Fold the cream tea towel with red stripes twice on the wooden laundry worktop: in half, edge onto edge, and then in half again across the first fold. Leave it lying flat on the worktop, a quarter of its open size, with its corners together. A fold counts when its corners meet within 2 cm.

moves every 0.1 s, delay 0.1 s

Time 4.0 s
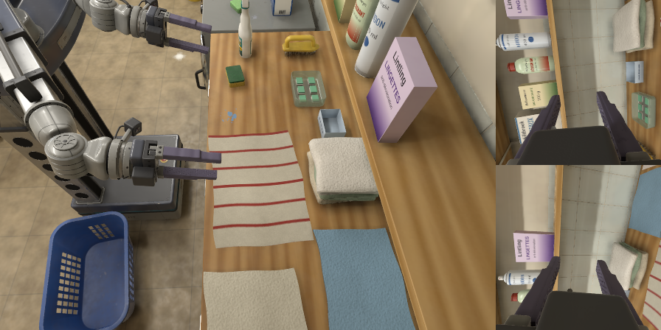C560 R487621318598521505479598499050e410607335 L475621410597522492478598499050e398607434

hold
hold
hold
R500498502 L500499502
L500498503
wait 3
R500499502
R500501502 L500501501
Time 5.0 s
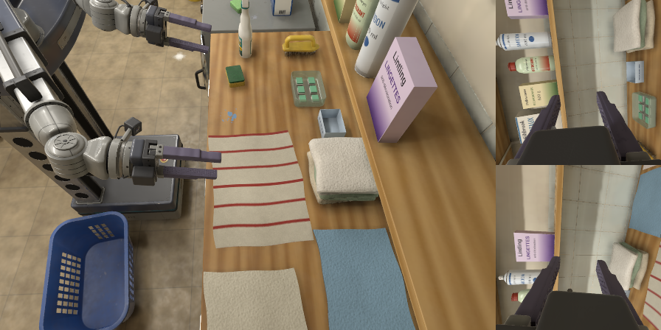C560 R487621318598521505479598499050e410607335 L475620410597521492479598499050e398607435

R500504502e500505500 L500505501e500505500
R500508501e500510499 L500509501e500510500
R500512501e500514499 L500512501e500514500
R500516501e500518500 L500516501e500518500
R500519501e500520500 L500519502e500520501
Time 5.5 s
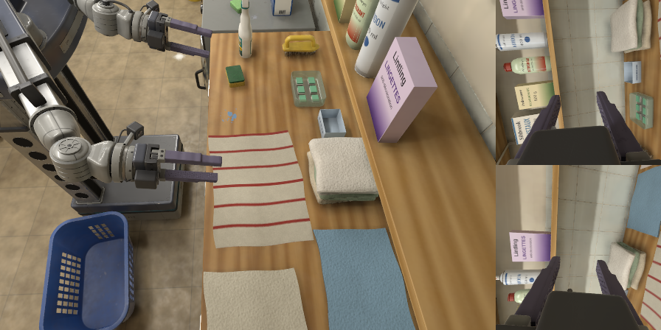C560 R487625318598521505479598499050e410610335 L475625410597522492478598499050e398610434

R500523501e501522500 L500523502e501522501
R500526502e501524500 L500526502e501524500
R500529502e501524500 L500530501e501524500
R500528501e501524500 L501528501e501524500
R500527501e501524499 L501527501e501524500
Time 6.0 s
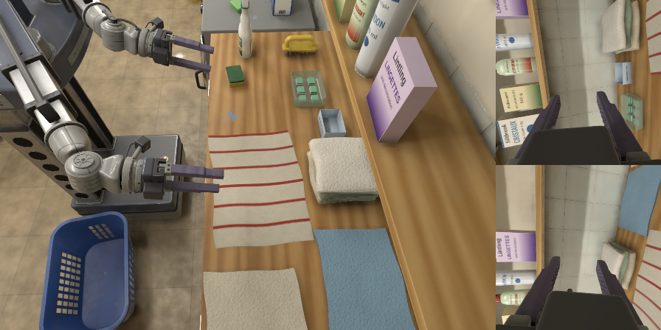C560 R486637319597523505477597499050e410621335 L475637410597523492477597499050e398621435

R500524501e500524500 L500524501e500524500
R500525502e500524500 L499525502e500524501
R500525501e500524500 L500525501e500524500
R500525501e500524500 L500525501e500524500
R500524501e500524499 L500525501e500524500
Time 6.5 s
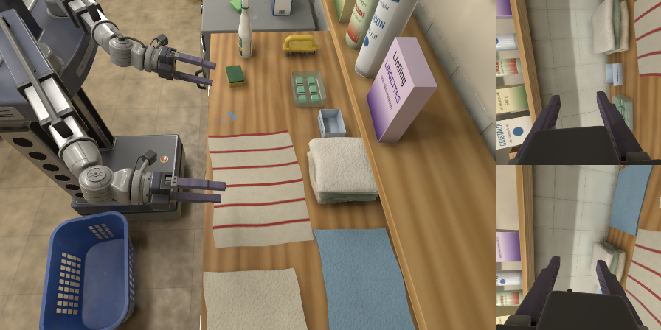C560 R487650319597523505477597499050e410634335 L475650410597523492477597499050e398634435

R500525501e500524500 L500525501e500524501
R500525501e501524500 L500526501e500524500
R500525501e501524500 L500526501e500524500
R500526501e501524500 L500526501e500524501
R500526501e501524500 L500526501e500524501
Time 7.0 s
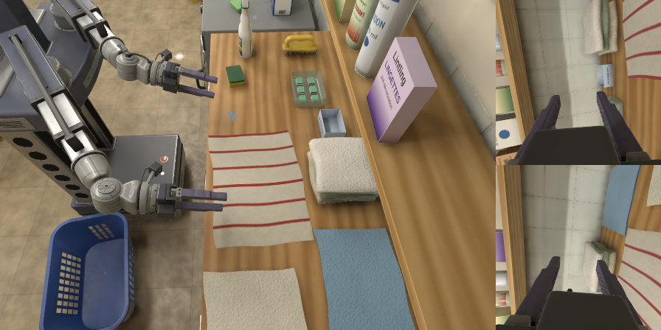C560 R487662318597523505477597499050e410647335 L475662410597523492477597499050e399647434

R500526501e501524500 L500526501e500524501
R500526502e501524500 L500526502e500524501
R500525502e501524500 L500526502e500524501
R500524501e500524500 L500524501e500524500
R500525501e501524499 L500525501e500524500
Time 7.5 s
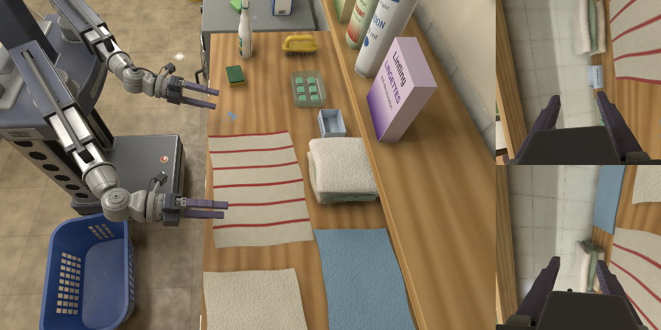C560 R487675319597523505477597499050e410659335 L475675410597523492476597499050e399659435

R500526501e500524499 L500525501e500524500
R500525501e500524500 L500525501e500524500
R500525501e501524500 L500526501e500524500
R500524501e500524500 L500525501e500524500
R500524501e500524500 L500524501e500524500
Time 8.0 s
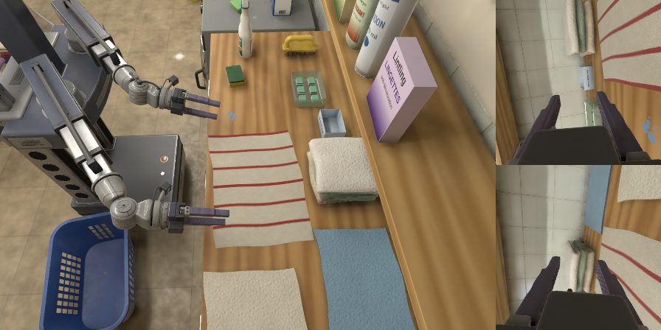C560 R487687319597523505477597498050e410672335 L475688410597523492477597499050e399672435

R500525501e500524500 L500525501e500524500
R500526501e501524499 L500526501e500524500
R500525501e500524500 L500526501e500524500
R500525501e501524500 L500526501e500524500
R500525501e500524500 L500525501e500524500
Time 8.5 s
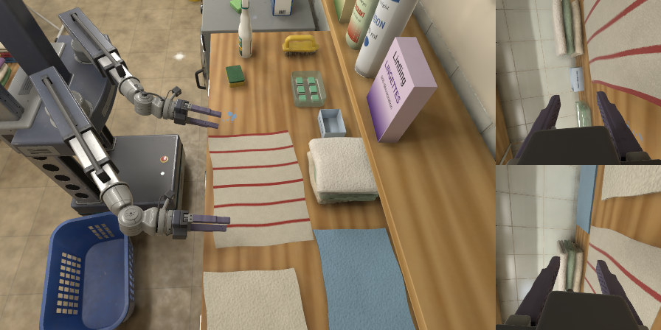C560 R487700319597523505477597499050e410684335 L475700410597523492477597499050e399684435

R500523501e500524500 L500523501e500524500
R500519501e500524500 L500519501e499524500
R500515501e500520500 L500515501e499520500
R500511501e500513499 L500511501e500513500
R500506501e500507499 L500506501e500507500
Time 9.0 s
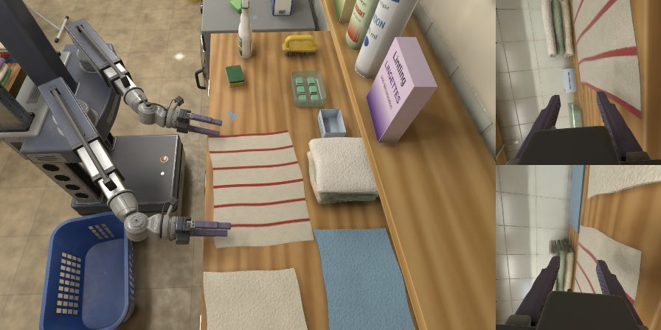C560 R487710319598521505479598499050e410696335 L475710410597521492478598499050e398696435

hold
hold
hold
R500500500 L500500500
R501502499500500501500 L500502499500500501500
R501504498500500502500 L500504498500500502500
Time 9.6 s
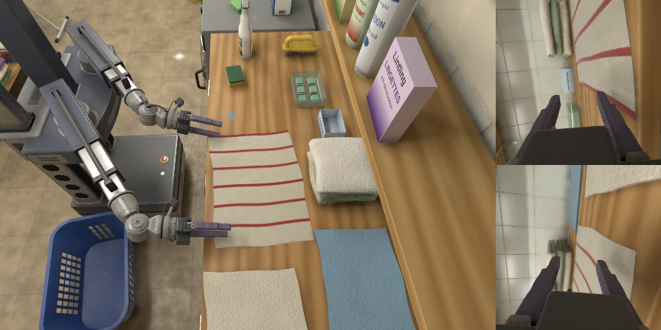C560 R487711319598522505479598499050e410698335 L475711410597522492478598499050e398698435

R501505498500500503500 L501506499499500503500
R501505500500500503500 L501506500499500503500
R501504501 L501505501500500502500
R501504501500500502500 L501504501500500502500
R501503501500500502500 L501503501500500502500
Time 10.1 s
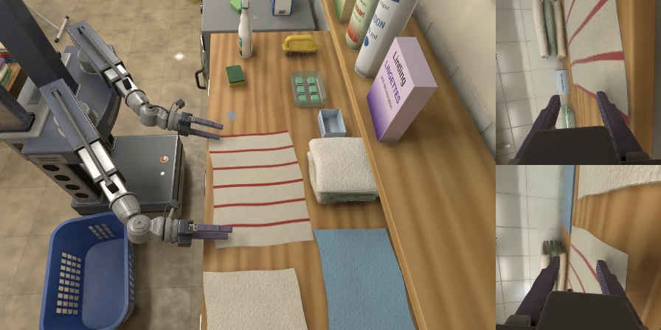C560 R487714318596526505474597499050e411698334 L476714409596526492474597499050e399698434

R501503501500500502500 L500503501
R500503501499500502500 L500503501500500502500
R500503501 L501503501
R500498501500500500500 L500499501500500500500
hold
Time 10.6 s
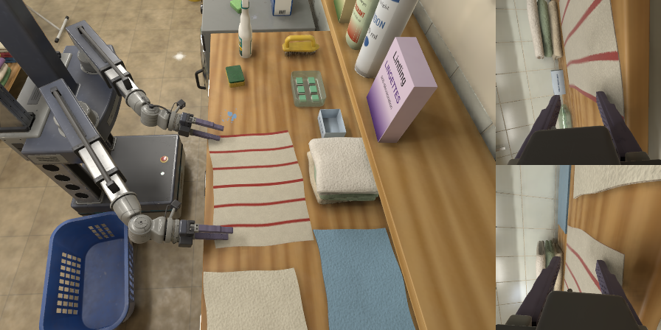C560 R487716318596528505472596498049e412698334 L476716409595528492471596499049e400698434

hold
L500499501
R500499501
hold
R499499501 L499499501
R491500500 L494500501
R480500500 L488500501
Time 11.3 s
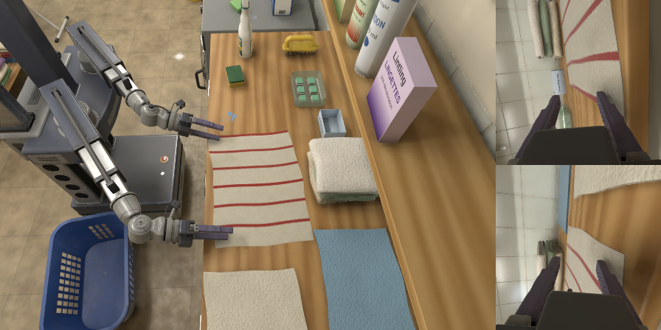C560 R487715318596528505472596499050e412697334 L475715409596528492472596499050e400697434

R469500500 L482500500
R465500500 L479500500
R469500499 L481500500
R477499500 L485500501
R486497500500500499500 L491497501500500499500
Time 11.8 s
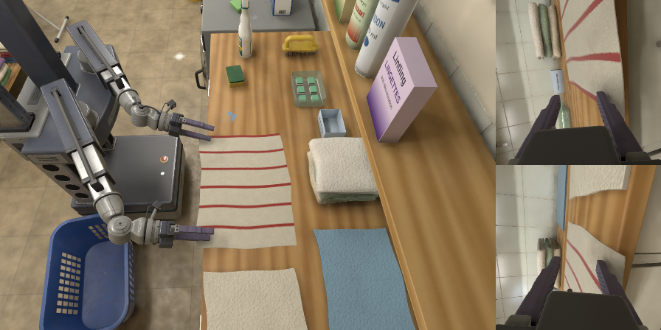C560 R473715317596528505472596499050e400697335 L467715409596528492471596499050e393697434

R489494500500500497500 L491494500500500497500
R477493499 L477493499500500497500
R463495499 L462496499
R459503500500500502500 L459503500500500502500
R468511501500500506500 L468511500499500506500
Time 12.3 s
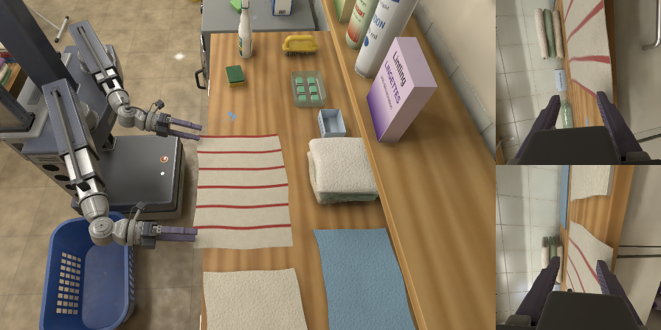C560 R460714316596526505474597499050e390697335 L455714408596526492474597499050e383697434

R484518501500500509500 L484518500499500509500
R498520500499500510500 L498521501499500511500
R513517501499500508500 L513518502500500509500
R522511502500500506500 L522512502500500506500
R524505502500500503500 L524505502
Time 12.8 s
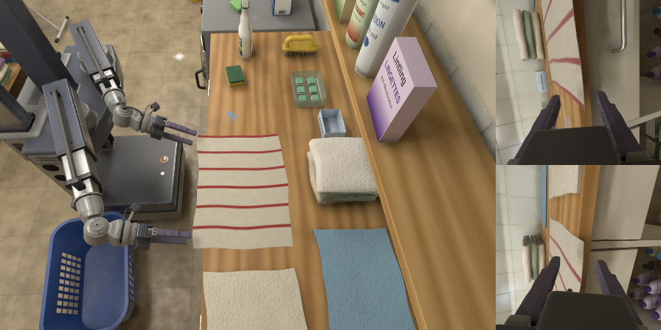C560 R457722316592539505462592498050e387698335 L452722408592539491461592498050e380698435

R520501502 L520501502
R511499502 L511499502
L504499501
hold
hold
R501498501500500500460 L501498501500500500460
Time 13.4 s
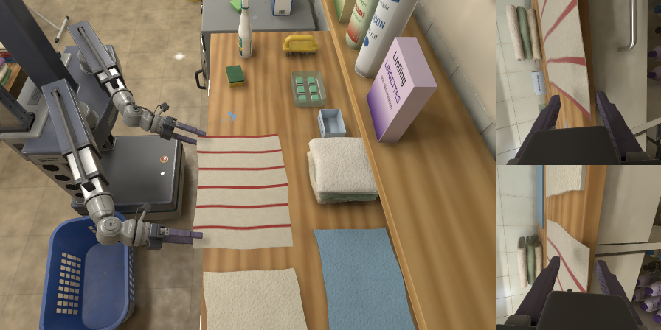C560 R464723316591540505460592498050e394698335 L458723408591540491459591498050e387698434

R501497500500500500460 L501498501500500500460
R501496500500500499460 L501496500500500499460
R500494501500500498460 L500495500500500498500
R500492501500500497463 L500493501500500497460
R500491501500500497500 L500492501500500497460
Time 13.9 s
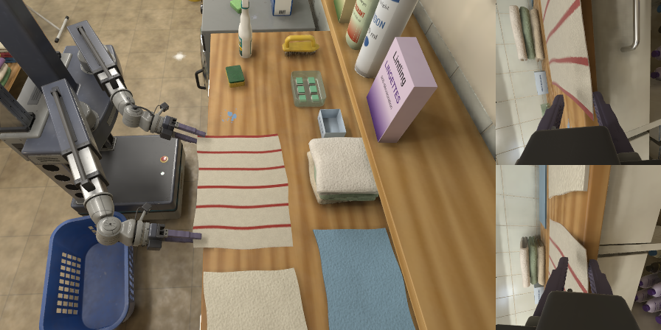C560 R464722316592538505462592498024e394698335 L459722408592538492461592498035e387698434

R500492501500500497500 L500492501500500497500
R500493501500500498500 L500494501500500498500
L500496501
R500498501500500500500
L500498501500500500500
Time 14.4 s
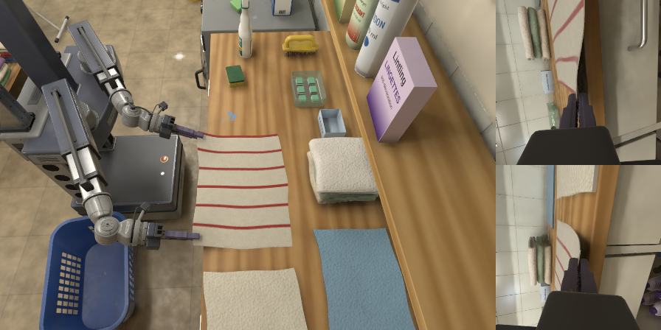C560 R464719316594534505466594499002e393698335 L459720408593535492465594498002e386698434

hold
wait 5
R500490500500500496500 L500490501500500496500
R499479500500500491500 L500479501500500491500
R498468501500500486500 L498468500501500485500
R497460501501500482500 L497461500501500482500
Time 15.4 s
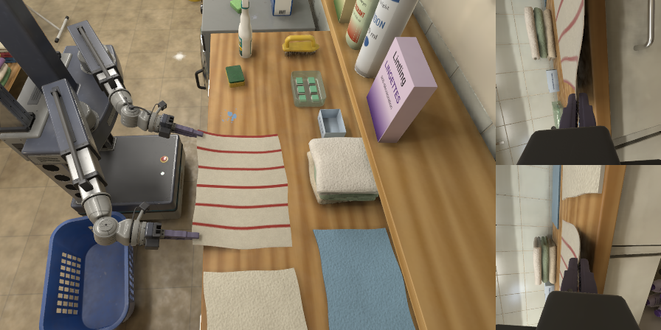C560 R464716316596529505471596499002e392698335 L458716408595529492471596498002e385698434

R495456501501500481500 L495456501501500480500
R493455500500500480500 L494455501500500480500
R491455500500500480500 L491455501500500480500
R490455500501500480500 L489455501500500480500
R487455500501500480500 L486455500501500480500
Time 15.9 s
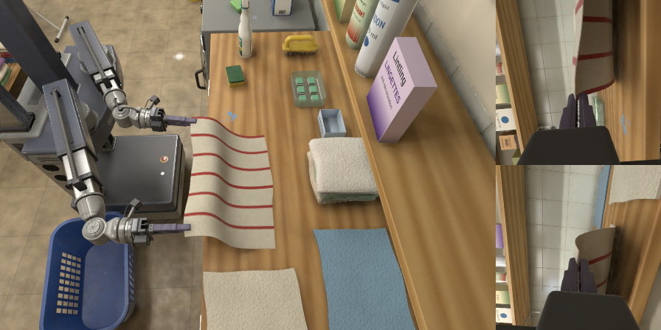C560 R461696316600497506503600500002e387698335 L456697408600498492502600500002e380698435

R483456500501500481500 L483456500501500480500
R476457500500500481500 L477457500501500480500
R470459500500500481500 L471459500501500481500
R465468500500500485500 L465469500500500485500
R464480500501500491500 L464480500500500491500
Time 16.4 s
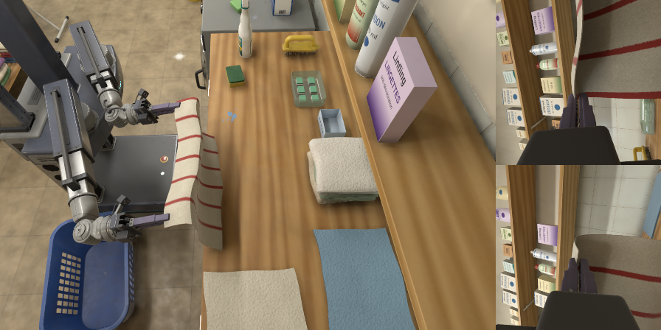C560 R451676315593465505535594502002e382698335 L445676407593465491535594503002e375698435

R469489500 L469489500500500495500
R478494500500500498500 L478494500
R489497500 L489497500
hold
hold
